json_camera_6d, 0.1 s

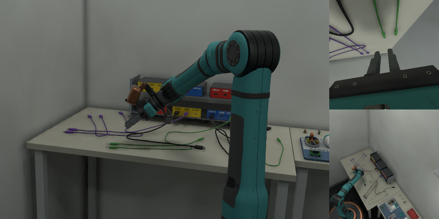R -141 58 1671, -79 60 12, 5 26 -96, 20. Camera 565, 4 -97 -25
{"arm": {"position": [-0.141, 0.058, 1.671], "rotation": [0.611, 0.755, 0.239, 0.053, 0.262, -0.964], "gripper": 0.020}}

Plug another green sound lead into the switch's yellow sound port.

{"arm": {"position": [-0.146, 0.066, 1.670], "rotation": [0.610, 0.753, 0.245, 0.073, 0.255, -0.964], "gripper": 0.020}}
